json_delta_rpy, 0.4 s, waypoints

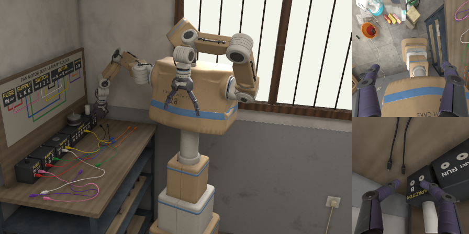R -168 -738 85, -21 -35 -91, 86 -52 0, 41, tips 0 -29 146, 0 28 146. L 275 69 452, 0 0 -100, 0 -100 0, 126, tips 0 75 146, 0 -74 147. Base. Camera 1508 630 981, -83 -40 -38, -44 90 3

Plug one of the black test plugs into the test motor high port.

{"right": {"position": {"x": -34.1, "y": -12.3, "z": -20.0}, "rotation": {"roll": -0.3, "pitch": 0.5, "yaw": -0.6}, "thumb": {"thumb_x": 0.0, "thumb_y": -0.2, "thumb_z": 0.1}, "index": {"index_x": 0.0, "index_y": 1.3, "index_z": -0.1}}, "left": {"rotation": {"roll": 0.0, "pitch": -0.1, "yaw": 0.0}}, "base": {"forward": -0.7, "left": -0.2, "turn_left": 0.0}}
